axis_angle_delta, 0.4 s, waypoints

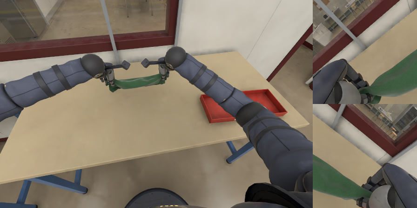R 645 -125 132, 11 0 -99, 99 1 11, 0, tips 14 34 126, 20 50 125, 4 49 126, -12 47 122, -28 90 109. L 644 116 131, 10 0 -99, -99 0 -10, 1, tips 15 -34 125, 19 -50 125, 4 -50 126, -13 -47 122, -28 -49 109. Base. Camera 125 -12 588, 61 -10 -79, -16 -99 0

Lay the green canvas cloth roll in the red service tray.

right position: -0.1 0.0 0.0; rotation: 0.40 0.91 0.05 0.4; gripper: 0.1; thumb: 0.3 2.7 -1.0; index: -0.1 -1.4 -0.6; middle: 0.1 -0.7 -0.4; ring: 0.0 0.0 0.0; little: 0.0 0.0 0.0
left position: 0.0 0.0 0.1; rotation: 0.65 0.76 0.02 0.4; gripper: 0.0; thumb: 0.3 -2.6 -1.0; index: 0.0 1.4 -0.5; middle: 0.0 0.7 -0.3; ring: 0.0 -0.1 0.0; little: 0.0 -0.1 0.0
base: 0.0 0.0 -1.4
